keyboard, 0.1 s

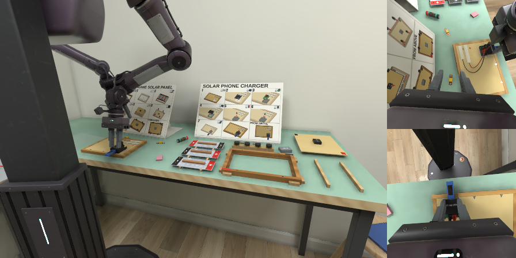R -353 310 777, -9 97 -24, -94 0 33, 27. L -366 239 984, 43 85 -30, -56 0 -83, 40. Base. Camera 356, -1 31 95, 100 4 0

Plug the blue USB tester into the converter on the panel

-
